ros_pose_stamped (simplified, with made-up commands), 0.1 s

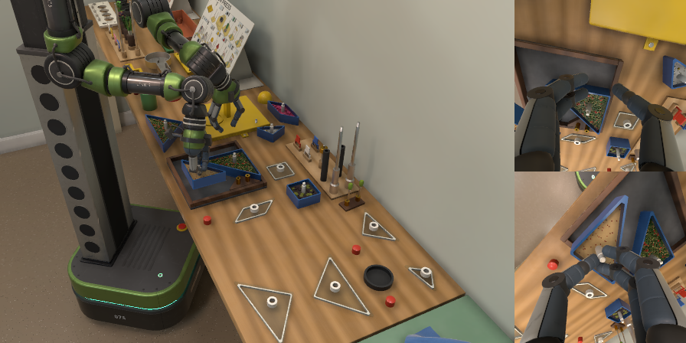R 391 -241 911, 0 19 -98, 2 98 19, 0, tips 0 -9 145, 12 11 147, -12 1 144. L 409 -12 911, -3 -2 -100, 75 66 -3, 32, tips 0 25 145, 12 -24 147, -12 -24 146. Base. Camera 769 -1292 1774, -16 77 -62, 98 20 0
right_pose: {position: {x: 0.3913, y: -0.2415, z: 0.9108}, orientation: {x: -0.012, y: -0.995, z: -0.095, w: 0.002}}
right_gripper: {position: 0.0000}
right_thumb: {thumb_x: 0.0000, thumb_y: -0.0093, thumb_z: 0.1451}
right_index: {index_x: 0.0115, index_y: 0.0111, index_z: 0.1468}
right_middle: {middle_x: -0.0115, middle_y: 0.0008, middle_z: 0.1437}
left_pose: {position: {x: 0.4086, y: -0.0121, z: 0.9106}, orientation: {x: -0.415, y: -0.910, z: 0.014, w: 0.008}}
left_gripper: {position: 0.0322}
left_thumb: {thumb_x: 0.0000, thumb_y: 0.0253, thumb_z: 0.1451}
left_index: {index_x: 0.0115, index_y: -0.0244, index_z: 0.1469}
left_middle: {middle_x: -0.0115, middle_y: -0.0237, middle_z: 0.1464}
base: {forward: 0.0000, left: 0.0000, turn_left: 0.000}

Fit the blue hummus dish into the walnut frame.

right_pose: {position: {x: 0.3892, y: -0.2452, z: 0.9096}, orientation: {x: -0.014, y: -0.996, z: -0.081, w: -0.020}}
right_thumb: {thumb_x: 0.0000, thumb_y: -0.0009, thumb_z: 0.1417}
right_index: {index_x: 0.0115, index_y: -0.0045, index_z: 0.1398}
right_middle: {middle_x: -0.0115, middle_y: -0.0010, middle_z: 0.1428}
left_pose: {position: {x: 0.4086, y: -0.0120, z: 0.9106}, orientation: {x: -0.415, y: -0.910, z: 0.014, w: 0.008}}
left_gripper: {position: 0.0328}
left_thumb: {thumb_x: 0.0000, thumb_y: 0.0256, thumb_z: 0.1451}
left_index: {index_x: 0.0115, index_y: -0.0245, index_z: 0.1468}
left_middle: {middle_x: -0.0115, middle_y: -0.0234, middle_z: 0.1464}
base: {forward: -0.0001, left: -0.0002, turn_left: 0.000}
